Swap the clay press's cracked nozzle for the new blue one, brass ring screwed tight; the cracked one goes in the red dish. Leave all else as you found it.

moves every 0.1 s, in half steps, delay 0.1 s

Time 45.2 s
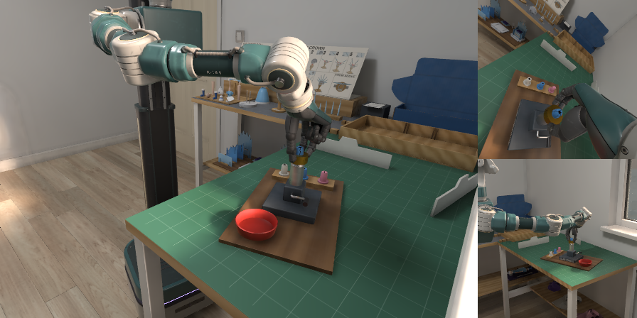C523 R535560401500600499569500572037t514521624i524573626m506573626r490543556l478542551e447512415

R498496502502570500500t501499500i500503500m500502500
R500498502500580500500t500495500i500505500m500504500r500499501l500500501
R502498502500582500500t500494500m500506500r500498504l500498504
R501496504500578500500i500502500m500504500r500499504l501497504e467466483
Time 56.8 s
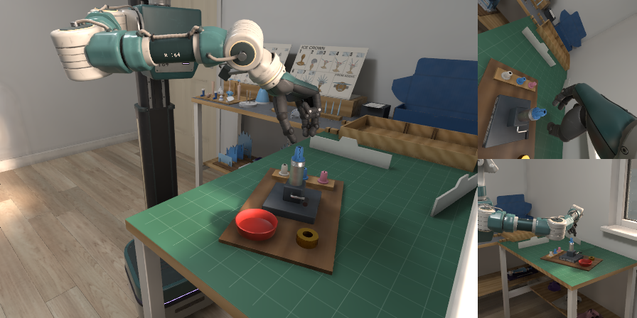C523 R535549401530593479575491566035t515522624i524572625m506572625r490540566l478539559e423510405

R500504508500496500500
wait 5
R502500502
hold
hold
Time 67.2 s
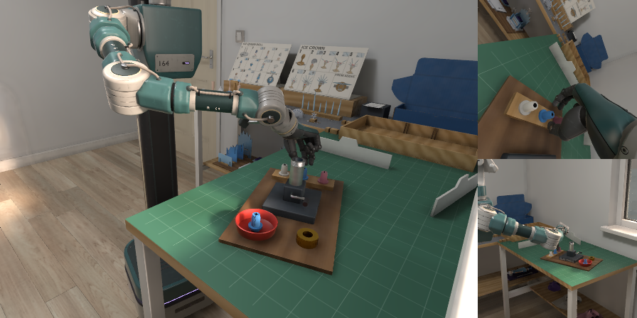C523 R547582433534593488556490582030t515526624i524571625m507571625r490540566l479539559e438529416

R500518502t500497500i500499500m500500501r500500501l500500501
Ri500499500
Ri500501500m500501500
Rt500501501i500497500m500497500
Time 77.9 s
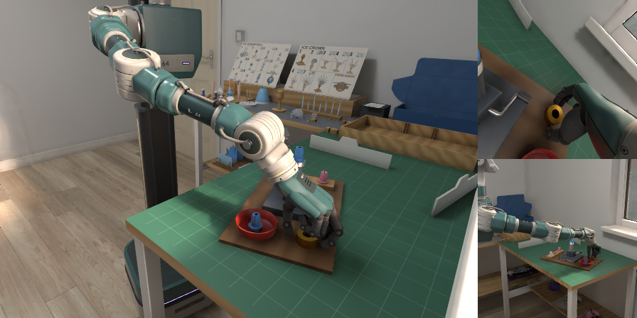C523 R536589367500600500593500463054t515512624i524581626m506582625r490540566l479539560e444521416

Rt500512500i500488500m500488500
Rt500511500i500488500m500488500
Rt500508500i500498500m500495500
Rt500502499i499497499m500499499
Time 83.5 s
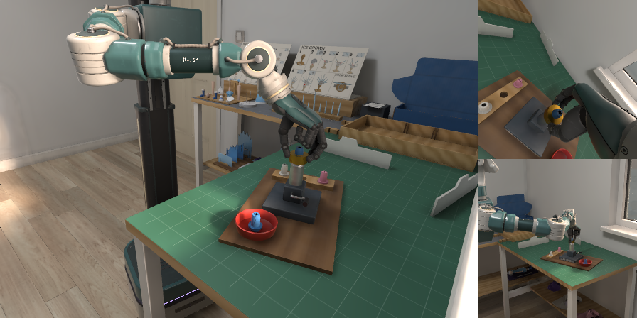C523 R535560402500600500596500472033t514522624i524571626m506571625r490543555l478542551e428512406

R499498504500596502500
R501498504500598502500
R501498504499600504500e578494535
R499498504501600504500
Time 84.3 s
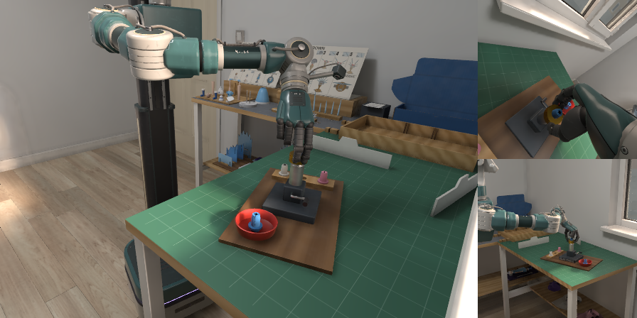C523 R535560402501600501486501401033t515522624i524571625m506570625r490543555l478542551e454510420

R499500504502566502500t502515497i499491498m500493498
R499500504502538502500t501505499i500497499m500497499
R500500502500508502500t500499500i500501500m500501500
R500498502500472500500t500499500i500501500m500501500
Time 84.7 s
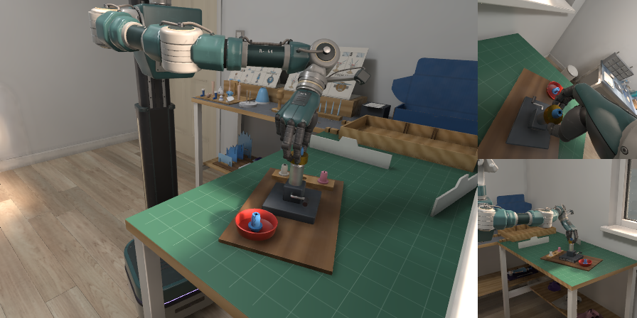C523 R535559402500600500442500419034t515522624i524571625m506570625r490543555l478542551e467508432

R498498502500442498500t500498500i500502500m500502500
R498498502500416498500t500498500i500502500m500502500e427494431
R498498502498398498500t500495500i500505500m500506500r500499501l500499501
R498496502498390498500t500495500i500505500m500506500r500499502
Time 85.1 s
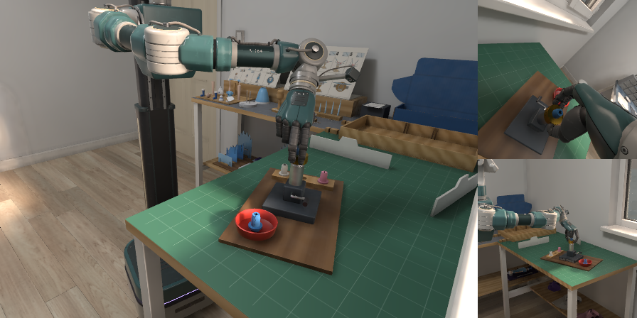C523 R536560402500600500477500403039t515519624i524574625m505573625r490543555l478542551e457508422

R500496502500388498500m501504500r500499505l501498505e407496446
R500498502500388498500r500499504l501499503
R500498502501390496500r500499507l501499506e422500465
R500498502501402496500e442496475
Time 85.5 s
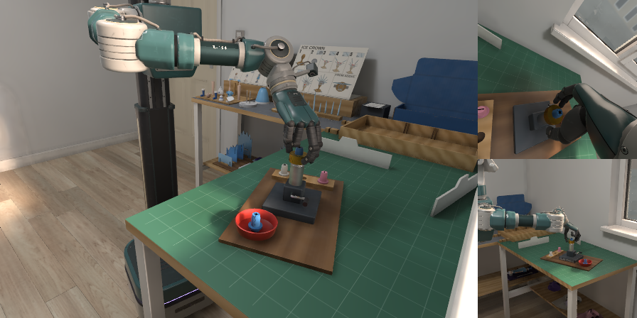C523 R535560402499600500557500418049t515515624i524579625m506579625r490541560l479540555e438507410

R502496500499412496500r500499505l500499504e460494485
R502496498499418496500r500500502l500500502
R502498498501422496500l500500501
R502500498500424498500
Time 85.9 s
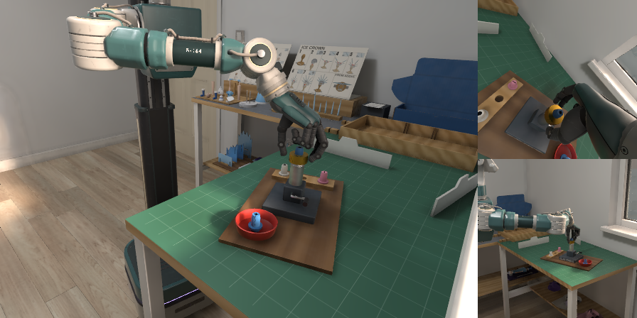C523 R535560402499600499596500473049t515515624i524579625m506579625r490540566l479539559e428506406

R502500500500422498500
R502500502498420498500
R502500502498418498500t500501500i500499500m500499500
R502500502498422498500t500507500i499493500m500493500
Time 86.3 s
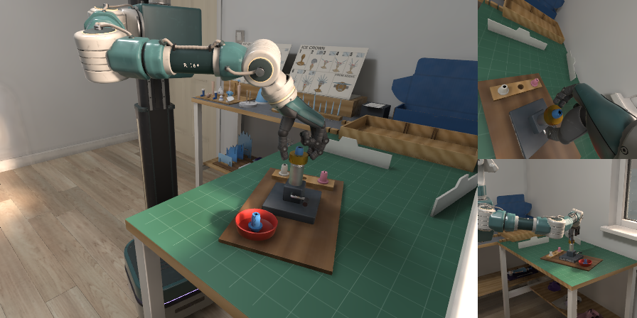C523 R535560402500600500595500531049t515515624i524579625m506579625r490541566l479539559e433512408

R501502504498428500500t500512500i499488500m500488500
R499500504498450500500t500505500i500495500m500495500
Rt501506499i500498499m500498499
R497498503500516500500t501514497i499496499m500497498r500500497l500500497e482500488
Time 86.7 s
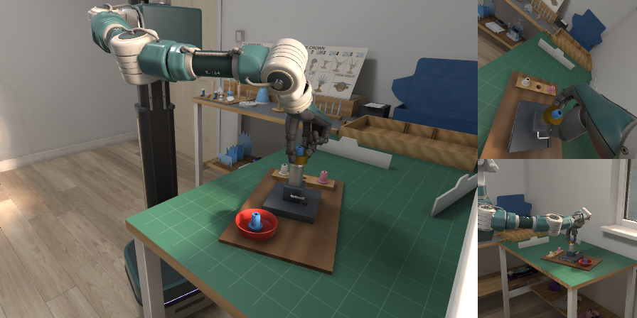C523 R536560402500600500568500573036t515520625i524571626m506571626r490541566l479539559e447512415

R498498502500548502500t501521495i499492498m500493497l501500497
R497496503500570502500
R499496504500580500500t502519495i499489498m499490497r500500497l501501498
R501496504500582500500t503519495m499489497l500500498e442478475
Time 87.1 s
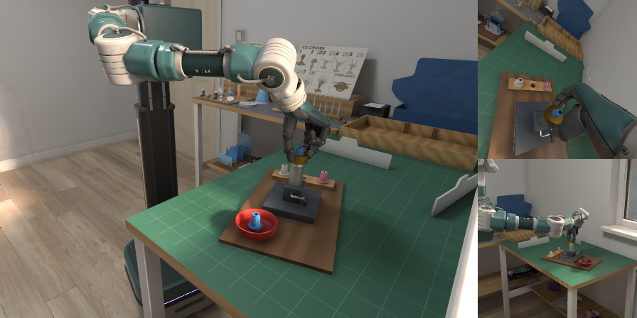C523 R535560401499600500587501550034t514523624i524572625m507572625r490540563l479539557e437512410

R501496504500580500500r500500497l500500498
R501496504502578500500r500500497l500500498e482476490
R499496504502578500500e496510499
R499498504500586502500t504519495m500490497r500501497l500501498e510534508
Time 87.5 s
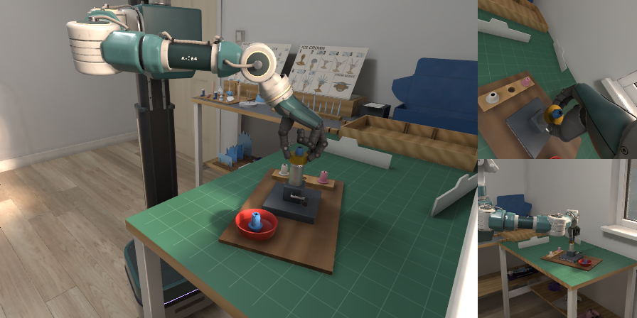C523 R535560402500600500600500493034t513523624i524571625m506571625r490540560l479540554e428507406

R499498504500594502500
R499498504502602502500
R501498504501610504500r499501499l500501499
R502500502501612504500
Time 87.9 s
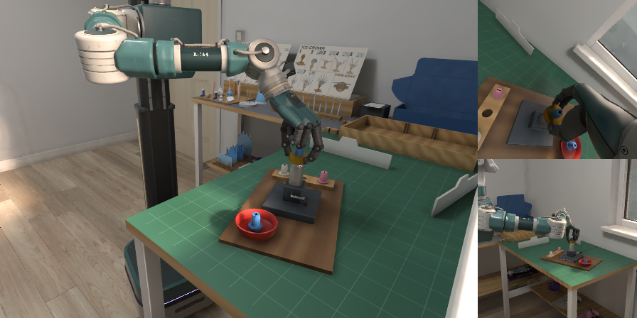C523 R535560402501600501565500424034t515523624i524572625m506571625r491541557l479541552e437512410

R500500502501612504500e596500551
R499500504501614506500t503520495m500491497r500501499l500501499e602480560
R499500504501612506500e605474571
R499500504501600504500e593472573
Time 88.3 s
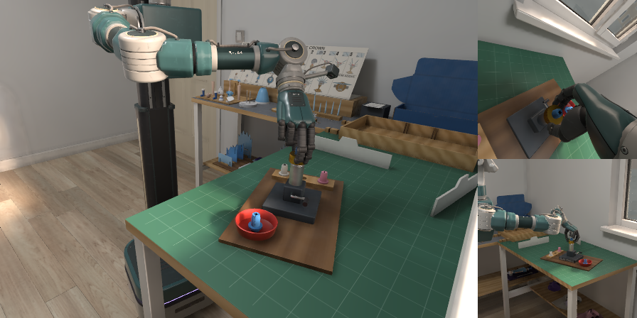C523 R535560401501600500487500401034t515522624i524571625m506570625r490542556l478542551e457509422

R499500504501582504500
R499500504502550502500
hold
hold
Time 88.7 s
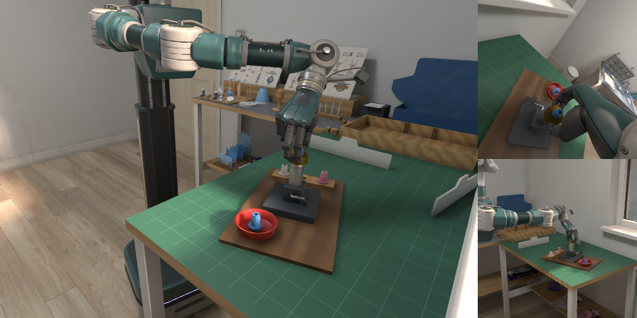C523 R536559401500600499443500418034t514522624i524571625m506571625r490543556l478542551e467507431

hold
hold
R497500503t502512498i499494499m500495499
R497500503500496500500t500502500i500499500m500499500
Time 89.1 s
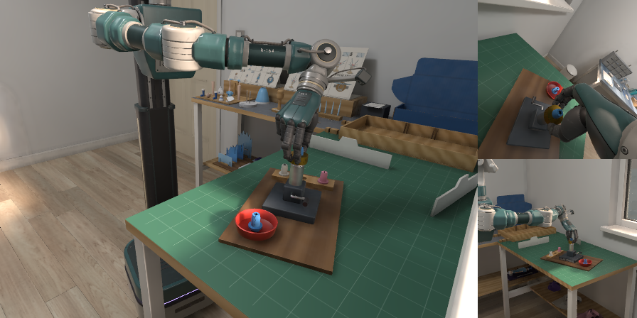C523 R536559401500600500442500419034t514522624i524571625m506571625r490543556l478542551e467507432

R497500503500476500500t500499500i500501500m500501500
R497498503500450500500t500499500i500502500m500502500
R500498502500424498500t499498500i500502500m500502500
R500498502500410498500t499498500i500502500m500502500e423494437
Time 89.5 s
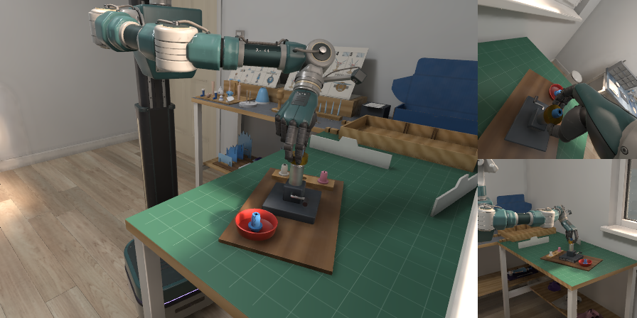C523 R535560402500600499458499409037t514520624i524573626m506572625r490543556l478542551e462507426

R498498502500404498500t500494500i500505500m500506500r500499502l500499502
R498498502500402498500t501495500r500499504e419492446
R500500502498402498500r500497505l501498505
R500496502498404498500t501499500r500499506l501497504e424498463
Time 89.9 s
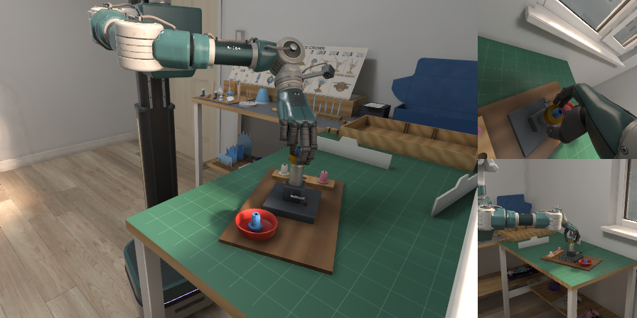C523 R535560402499600500527500404047t514516624i524578626m506578625r490542558l478542552e445506413

R500496502500404498500l501498505
R502498500501404496500r500500504l500499504e447500479
R502500500501410496500e460496485
R502496498501418496500r500500502
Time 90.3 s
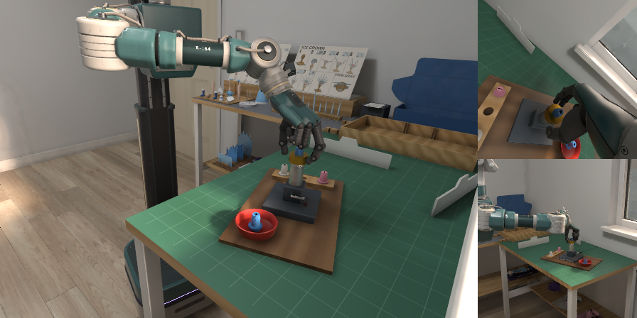C523 R535560402499600500584501446049t515515624i524579626m506579625r490540564l479539558e431506407

R502496500500424498500
R502500500500426498500r500500501
R502500500500424498500
R500500500498420498500
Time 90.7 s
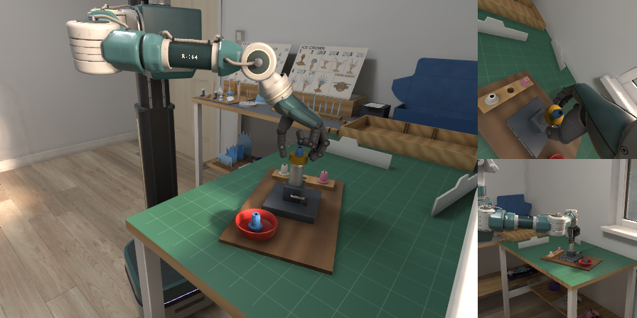C523 R535560402499600500600501503049t515515624i524579626m506579625r490540566l478539559e429508406

R502500502498416498500t500501500i500499500
R501502504498422498500t500506500i500493500m500494500
R501502504500432498500t500512500i500488500m500488500
R499500504498452500500i500492500m500488500
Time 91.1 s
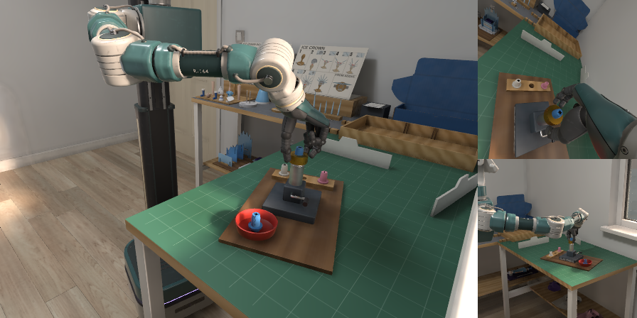C523 R535560402500600500581500559047t515516624i524577626m506578625r490540566l478539559e440513412

Rt500500499i500497500m500495500
R500500502500514502500t500505499i499497499m500500499e489496494
R498498502500546502500t500514497i499493498m500497498r500500498l501501498
R498496502500568500500t502522495i499491498m500493497r500500497
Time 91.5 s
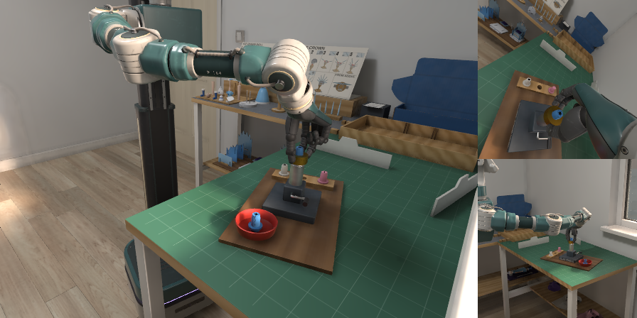C523 R536561402500600500571500571036t515519624i524570626m506570626r490540566l478539559e446511415

R498496502500578500500t503521495i498489497m500491497l501501497
R500496502500582500500t504520495i498488497m500490497r500500497e442480475
R501496504500580500500i498487497r500500497l500500498
R499496504502576500500l500500498
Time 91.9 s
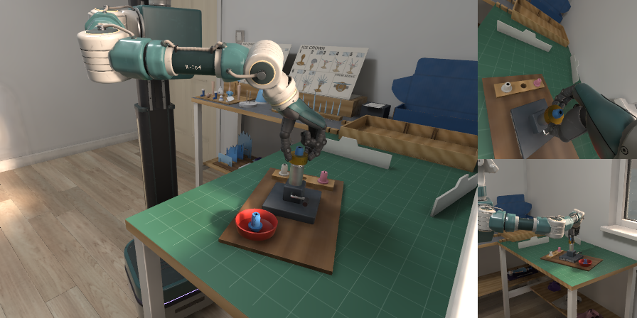C523 R535561402499600500597501523034t514522624i524571626m506571625r490540563l479540556e431510407

R499496504502574500500r500500497l500500498e495502497
R499496504500582502500e509530506
R499496504500590502500r500501497l500501498
R499498504499598504500
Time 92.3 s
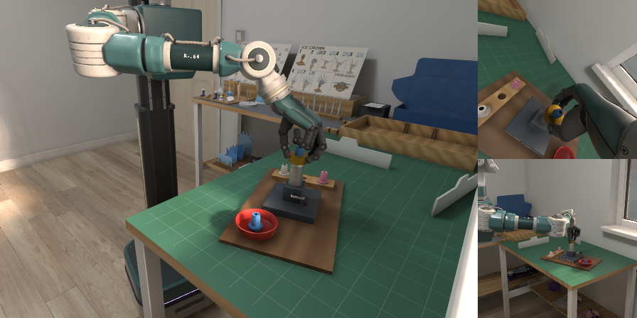C523 R535561402500600501594500466033t514522624i525571626m506571625r490540560l479540554e428510406

R499498504499606504500
R499498504499610504500r500501498l500501498
R499498504499612504500
R499500504501614504500e600492558
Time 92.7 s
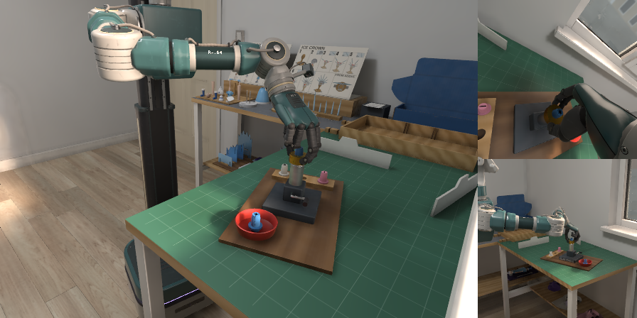C523 R535560402501600501544500410033t515522624i525571626m506571625r490541557l478541552e440511411

R499500504501614504500r499501499e604482569
R499500504501604504500
R499500506501586504500e583480573
R499500506499558504500t502511498i499494499m500496499
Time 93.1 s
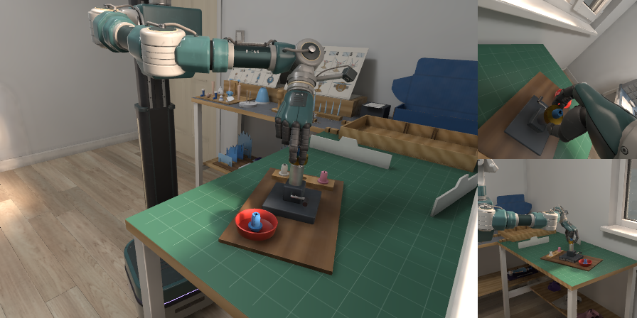C523 R535560401501600500465501407033t515522624i525570626m506570625r490542556l478542551e460509424

R499498504500526502500t501500500i500500501m500500501r501500500
R497498503500490500500t500499500i500501500m500501500
R497498503500456500500t500498500i500501500m500501500
R498500502500428498500t500498500i500501499m500502499
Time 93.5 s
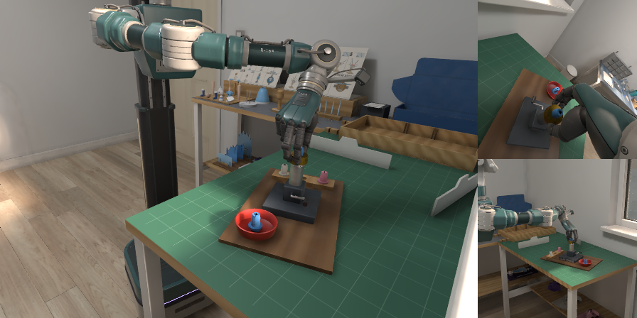C523 R535560402500600499445499416036t516521624i525572626m506572626r491542556l478542551e466507430

R500498502500406498500t500497500i500502500m500503500e421488430
R500498502500392498500t500495500i499507500m500507500r499500503l500499503
R500496502500388498500i499506500r499499503
R500496502500388498500i499504499m500503500r500498507l501498506e412494451
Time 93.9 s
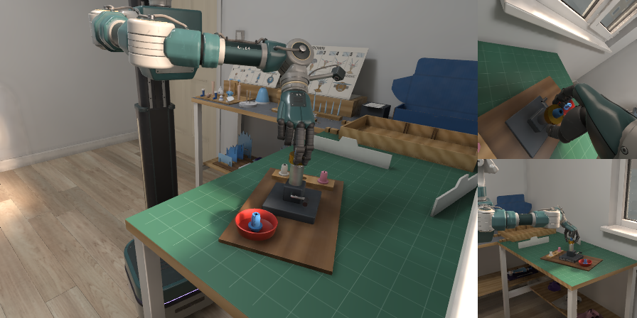C523 R535560402499600500508500400043t516517624i525575626m506575625r491542556l478542551e450505416

R500498502501390496500r500499505l500499503
R500498500499396496500l500500503
R500498500499406496500r500500502l500500502e451496481
R502496500501416496500i500499500r500500502
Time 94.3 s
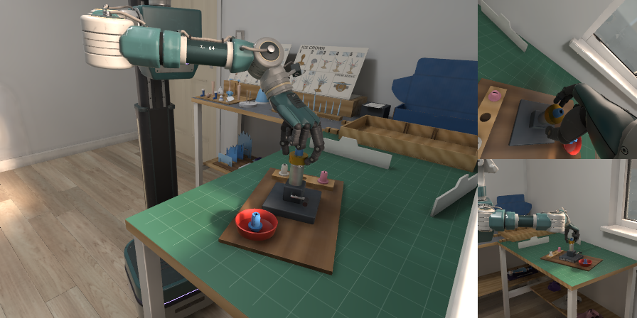C523 R535560402499600500578501438049t515515624i524579625m506579625r490541563l478540556e433505407

R502496498501422496500r500500502
R502500498500424498500r500500502l500500501
R502500500498426498500
R502500502498424498500
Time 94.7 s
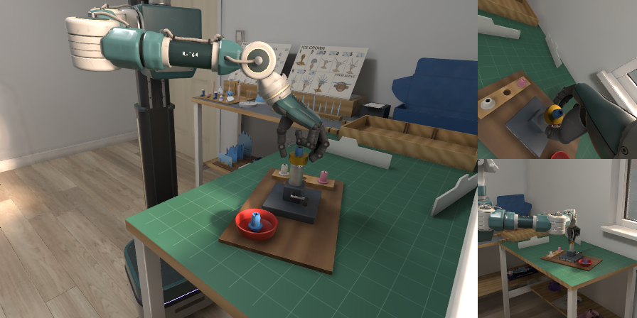C523 R535560402499600500600501494049t516515624i524579625m506579625r490540565l478540558e429507406

R500500502498420498500l501499501
R502500502500418498500t499503500i500497500m500497500e567512531
R502502502498422500500t499509500i500491500m500491500
R501500504498434498500t500512500i500488500m500488500
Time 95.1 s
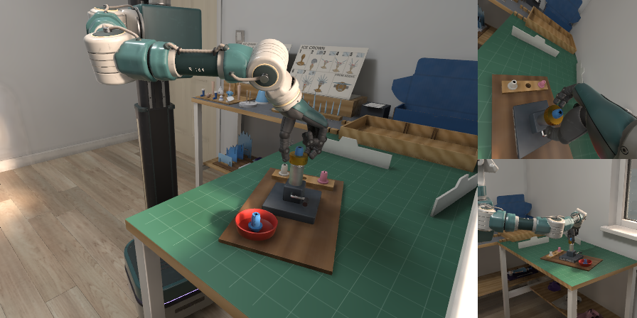C523 R535561402500600500586500551048t515515624i524578625m506578625r490540566l479539559e438512410

R499500506500462498500t500503499i500499500m500499499
Rt501509498i499498499m500498498r500500498l500500498
R500500502498498502500t501518496i499495499m500496498r500500497
Rt501520496i499492499m500492498l501500497
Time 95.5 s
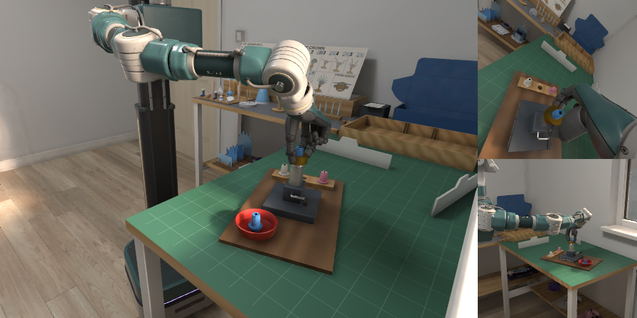C523 R535561402500600501567499575037t515520624i524572625m506572625r490540566l479539559e448511416

R501498504i499491498m500491498r500500497
Rt501519496i499490498m500490498r500500497l501501497
hold
Rt501520495r500500497l500500498
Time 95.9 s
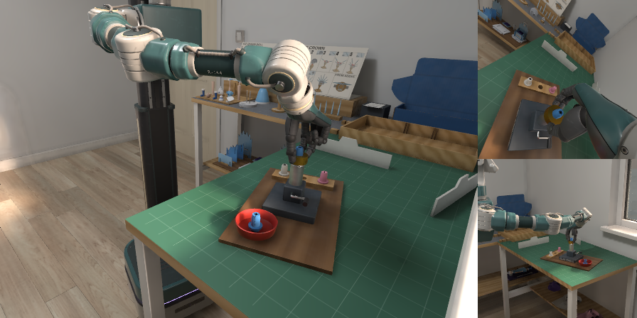C523 R535561402500600500567500575034t515522624i523571625m506571625r490540562l479539556e448511416

Rm500491497r500500497l500500498
hold
R499498504500508500500
R500498502500532500500t500520495r499501498l500501498
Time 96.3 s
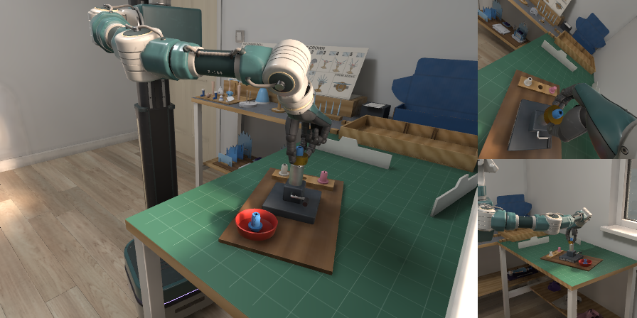C523 R535561402500600500567500574034t515522624i524571625m506570625r491540559l479540553e448511416

R500496502500558500500e436504464
R500496502500574500500
R500496502502580500500
R502496502502582500500t502520495r500502499l500501499
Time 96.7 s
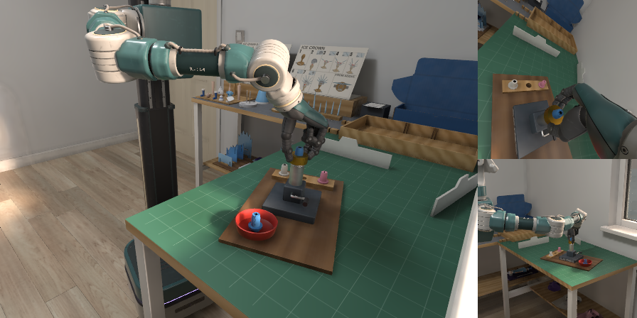C523 R535561402500600500592500538034t514522624i524571625m506571625r490541557l479541551e436511409

R501496504502578500500
R499496504502576502500
R499496504502576502500
R501496504500580502500
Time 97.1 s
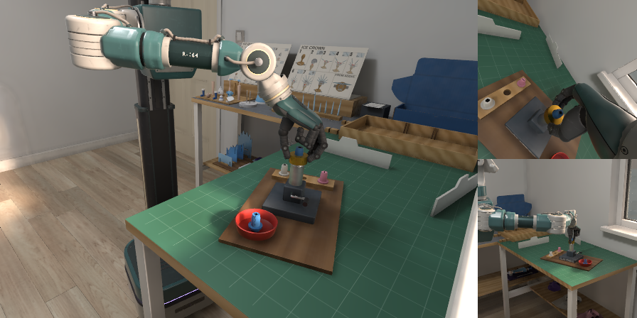C523 R535561402500600500598500481034t514522624i524571625m506571625r490543556l478542550e428505406

R499496504500582502500
R499498504502592502500
R499498504502604502500
R499498504501612504500
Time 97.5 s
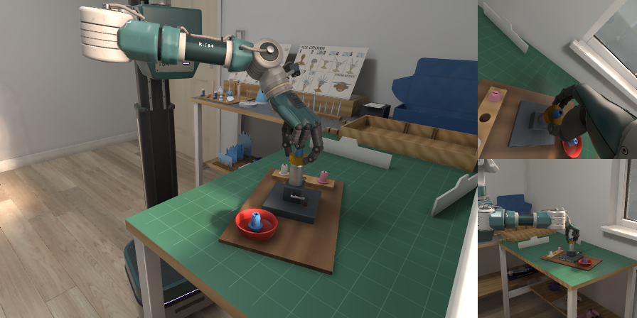C523 R535560402501600500566500425034t514522624i524571625m506571625r490543556l478542550e434502407

R499498504501614504500e596504551
R499500504501614504500
R499500504501612504500
R499500504501600504500t504520495
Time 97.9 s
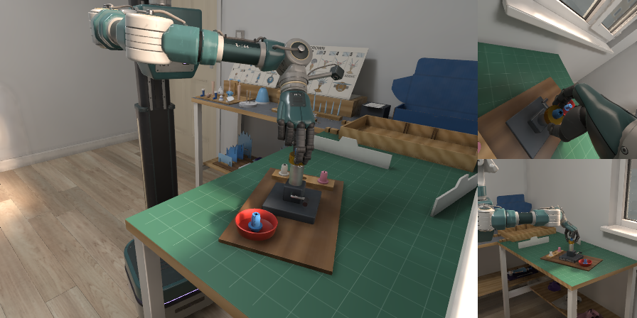C523 R536560401501600499489500401034t514522624i524571625m506571625r490543556l478542550e452503417

R497500505503584505500t504518496i499492498m499491497
R497500505503554503500t502508499i500497500m500496499
Rt499500500i500501500m501500500
R497500505500482500500t499499500m501501500e487496485
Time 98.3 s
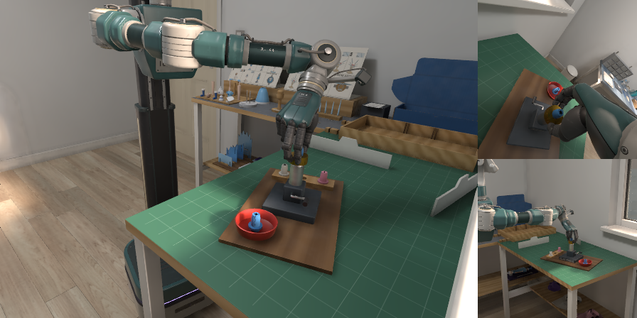C523 R536560401500600499442500419035t514522624i524571625m506572625r490543556l478542550e467506431

R497500503500450500500t500498500i500501500m500502500
R498500502500422498500t500498500i500501500m500502500e434486435
R498500502500402498500t500496500i500503500m500504500
R497498503500392498500t500494500i500506500m500505500r500500503l500499503
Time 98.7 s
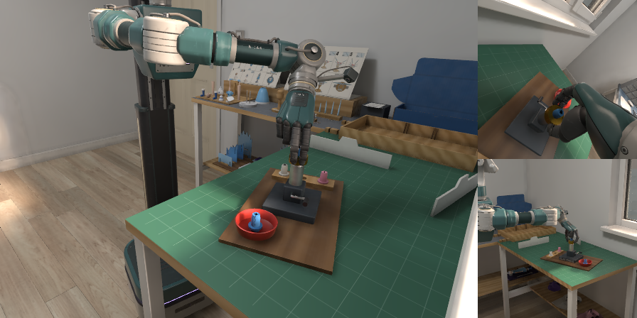C523 R536560401500600499482499402039t514519625i524574626m507574625r490543556l478542550e459504423

R499496504500390498500t501496500i500505500r500499504e410494444
R500496502500388498500r500498507l501498506
R500498502500388498500r500499504l500499503e416502462
R500502500499398496500r500500504e436498472
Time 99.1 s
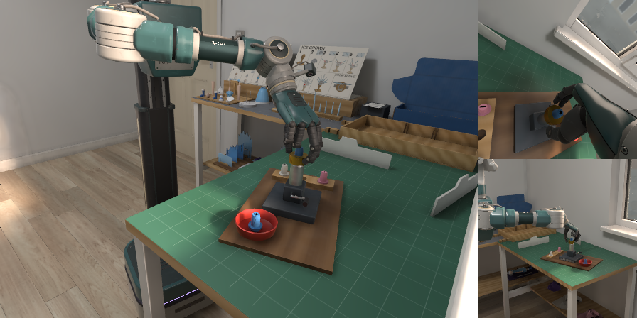C523 R535560402499600500560501420049t515515625i524579626m507579625r490541561l478540555e440502410

R502496498499412496500r500500502l500500502
R502496500500420498500r500500502e471504492
R502498500500424498500r500500502
R502498498501426496500r500500502l500500502
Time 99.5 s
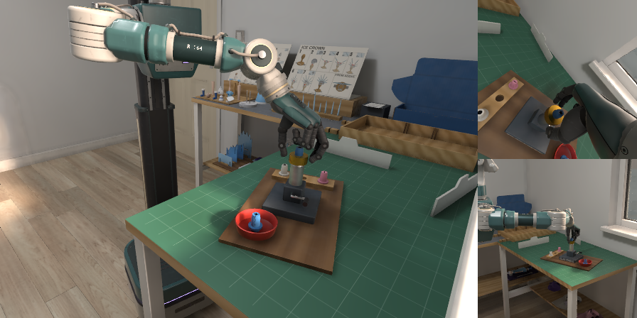C523 R535560402499600499597501475049t515515624i524579625m507579625r490541564l478540557e430502406

R500502500500426498500r500499501
R500500500500422498500r500499501
R502500502498418498500l501500501
R501502504498420498500t500504500i500496500m500496500
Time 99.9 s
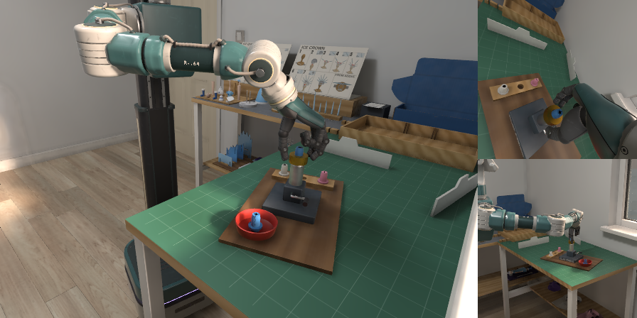C523 R535560401500600500595500531049t515515624i524579625m507579625r490540566l478540559e432508407

R501502504498424500500t500510500i500490500m500490500
R501500504498436500500t500512500i500488500m500488500
R499500506500464498500t500505499i499498499m500498499r500500499
R499498504500498500500t500511498i499497499m500498499r500500497l500500498
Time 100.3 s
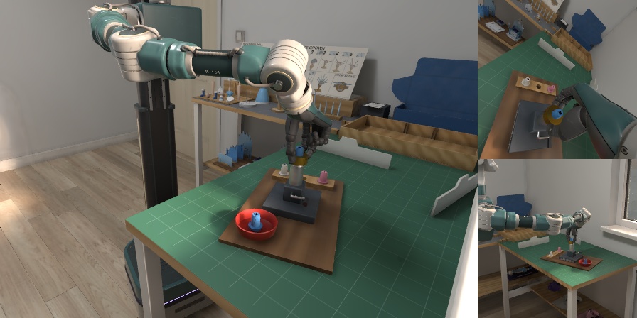C523 R536561402500600501567499574036t515519625i524571626m507570626r490540566l479539560e448510416

R498498502498534502500t501520495i499495498m500496497e458502475
R500498502498560502500t502521495i499492499m499493498r500500497l501500497
R499496504500574500500t503521495i499490498m499491498r500500497
R501496504502582500500r500500497l501500498e441478471
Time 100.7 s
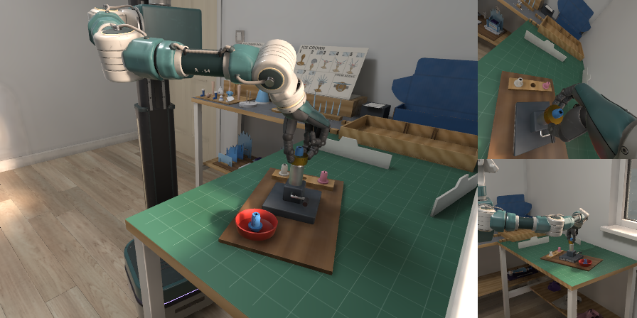C523 R535561401500600499586501550034t514523624i524572625m506572625r490540563l479540557e439511411

R501496504502580500500m500491497r500500497l500500498
R501496504500576500500r500500497l500500498
R501496504502574500500e491474494
R499496506502574502500r500501497l500501498e500498500
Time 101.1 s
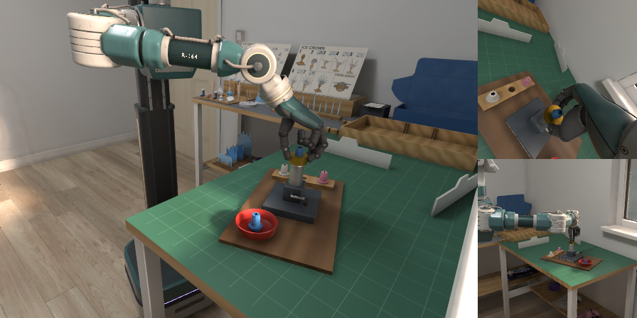C523 R535561401500600500600500494034t514522624i524571625m506571625r490540560l479540554e429504406

R501498504502580502500
R501498504500586502500
R501498504500596502500t505520495r499501499l500501498
R501498504501606504500
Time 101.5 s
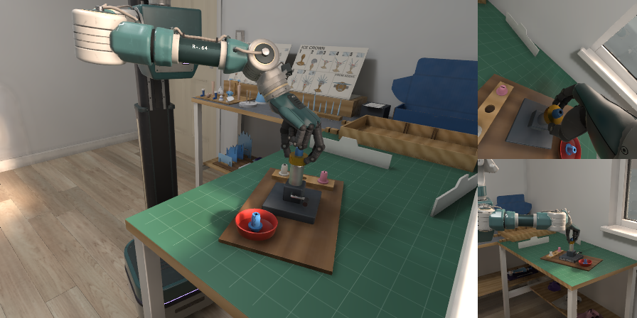C523 R535561401500600500579500438034t513522624i524571625m506571625r490541557l479541553e431503406

R501498504501612504500
R501500504501614504500r500501499
R499500504501614504500e599510564
R499500504501612504500
